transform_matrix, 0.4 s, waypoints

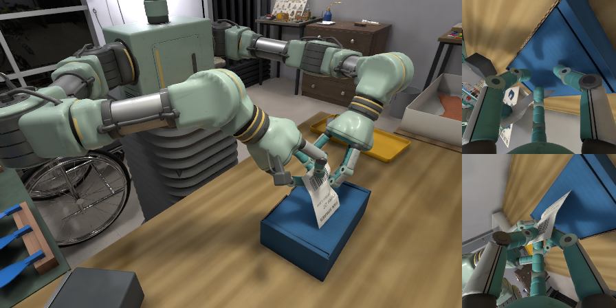R 618 -85 169, 43 58 -69, -81 -9 -57, 0, tips 0 -9 145, 5 2 146, -4 0 144. L 611 -20 109, -10 -56 -82, 15 81 -57, 36, tips 0 34 150, 19 -11 147, -19 -11 147. Base. Camera 806 -463 485, -61 56 -56, 70 71 -5
right matrix: 0.392 -0.814 0.428 0.618 -0.810 -0.085 0.580 -0.085 -0.435 -0.574 -0.693 0.169; gripper: 0.000; thumb: 0.000 -0.009 0.145; index: 0.005 0.002 0.146; middle: -0.004 0.000 0.144
left matrix: -0.983 0.151 -0.100 0.611 0.181 0.807 -0.562 -0.020 -0.004 -0.571 -0.821 0.109; gripper: 0.036; thumb: 0.000 0.034 0.150; index: 0.019 -0.011 0.147; middle: -0.019 -0.011 0.147
base: 0.000 0.000 0.000

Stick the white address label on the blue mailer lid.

right gripper: 0.044; thumb: 0.000 0.019 0.124; index: -0.033 -0.019 0.105; middle: 0.029 -0.017 0.108
left matrix: -0.987 0.133 -0.089 0.647 0.160 0.811 -0.563 -0.010 -0.003 -0.570 -0.822 0.121; gripper: 0.029; thumb: 0.000 0.022 0.147; index: 0.020 -0.011 0.147
